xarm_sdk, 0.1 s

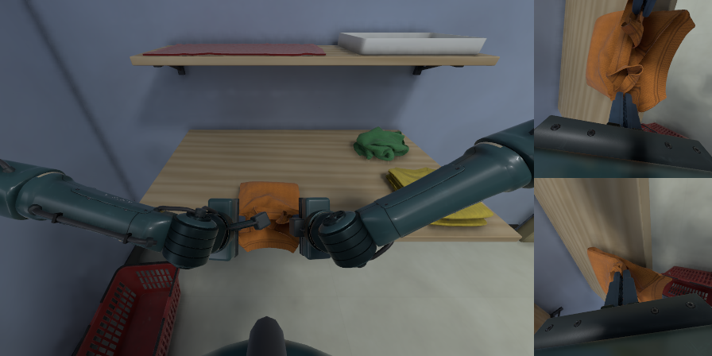R 443 -75 820, 72 17 -67, -68 -1 -73, 3. L 439 64 820, 71 -20 -68, -69 1 -73, 3. Base. Head 0 38. Camera 116 0 1205, 79 0 -62, 0 -100 0
right.set_servo_cartesian([442.9, -74.7, 820.0, -132.3, 6.5, -82.4])
right.set_gripper_position(25)
left.set_servo_cartesian([439.3, 64.0, 819.8, -132.9, -7.4, -98.5])
left.set_gripper_position(21)
base.move(0.0, 0.0, 0.0)
head.move(-0.1, 38.0)

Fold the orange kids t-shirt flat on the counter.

right.set_servo_cartesian([441.9, -74.7, 819.9, -131.8, 6.4, -82.4])
right.set_gripper_position(0)
left.set_servo_cartesian([438.3, 64.0, 818.7, -132.4, -7.4, -98.6])
left.set_gripper_position(42)
base.move(0.2, 0.0, 0.0)
head.move(-0.1, 37.9)
